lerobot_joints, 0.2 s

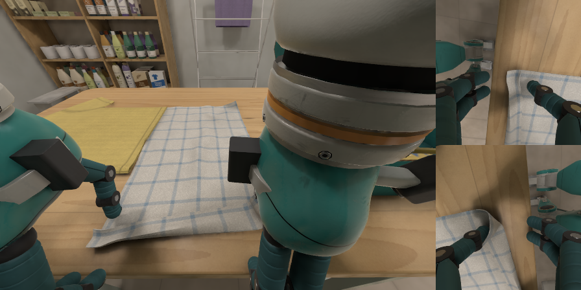R joints 83 39 -85 133 -110 86 119, 259 -54 20, 2 -1 -100, -99 11 -2, 50, tips 0 -34 145, 12 33 147, -12 33 147. L joints 80 55 -85 143 -111 82 112, 248 133 26, 0 1 -100, 99 11 0, 51, tips 0 34 146, 12 -33 146, -12 -33 147. Torso joints 470. Base. Head 0 40. Camera 193 0 210, 77 0 -64, 0 -100 0
{"right_j1.pos": 83.4, "right_j2.pos": 38.8, "right_j3.pos": -84.5, "right_j4.pos": 133.1, "right_j5.pos": -110.3, "right_j6.pos": 85.8, "right_j7.pos": 119.0, "right_grip.pos": 40, "right_thumb_x.pos": 0.0, "right_thumb_y.pos": -34.2, "right_thumb_z.pos": 145.3, "right_index_x.pos": 11.5, "right_index_y.pos": 33.1, "right_index_z.pos": 146.8, "right_middle_x.pos": -11.5, "right_middle_y.pos": 32.9, "right_middle_z.pos": 146.6, "left_j1.pos": 80.3, "left_j2.pos": 55.5, "left_j3.pos": -85.4, "left_j4.pos": 143.0, "left_j5.pos": -111.3, "left_j6.pos": 82.2, "left_j7.pos": 112.5, "left_grip.pos": 40, "left_thumb_x.pos": 0.0, "left_thumb_y.pos": 34.5, "left_thumb_z.pos": 145.8, "left_index_x.pos": 11.5, "left_index_y.pos": -33.1, "left_index_z.pos": 146.3, "left_middle_x.pos": -11.5, "left_middle_y.pos": -33.1, "left_middle_z.pos": 146.9, "t1.pos": 469.8, "forward.pos": 0.0, "left.pos": 0.0, "turn_left.pos": 0.0, "pan.pos": 0.0, "tilt.pos": 40.0}

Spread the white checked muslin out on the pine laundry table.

{"right_j1.pos": 83.1, "right_j2.pos": 39.0, "right_j3.pos": -84.5, "right_j4.pos": 132.3, "right_j5.pos": -109.5, "right_j6.pos": 85.3, "right_j7.pos": 117.5, "right_grip.pos": 40, "right_thumb_x.pos": 0.0, "right_thumb_y.pos": -33.9, "right_thumb_z.pos": 145.2, "right_index_x.pos": 11.5, "right_index_y.pos": 33.3, "right_index_z.pos": 146.4, "right_middle_x.pos": -11.5, "right_middle_y.pos": 33.6, "right_middle_z.pos": 146.5, "left_j1.pos": 80.1, "left_j2.pos": 55.3, "left_j3.pos": -85.4, "left_j4.pos": 142.3, "left_j5.pos": -110.4, "left_j6.pos": 81.8, "left_j7.pos": 111.2, "left_grip.pos": 40, "left_thumb_x.pos": 0.0, "left_thumb_y.pos": 35.2, "left_thumb_z.pos": 145.3, "left_index_x.pos": 11.5, "left_index_y.pos": -33.2, "left_index_z.pos": 146.3, "left_middle_x.pos": -11.5, "left_middle_y.pos": -33.0, "left_middle_z.pos": 146.9, "t1.pos": 469.8, "forward.pos": 0.0, "left.pos": 0.0, "turn_left.pos": 0.0, "pan.pos": 0.0, "tilt.pos": 39.9}
